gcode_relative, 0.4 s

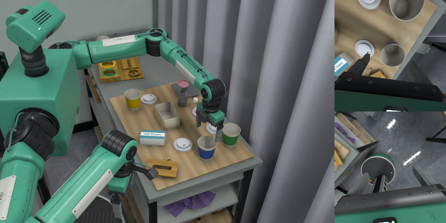R 356 -375 258, -1 0 -100, -23 -97 0, 110. L 666 20 151, -1 1 -100, 59 -81 -1, 100. Base. Camera 450 -998 1080, 4 78 -63, 100 -4 1

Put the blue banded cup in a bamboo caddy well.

T1 G91 G1 X-0.1 Y0.4 Z0.2
T2 G91 G1 X2.7 Y-6.1 Z-0.1
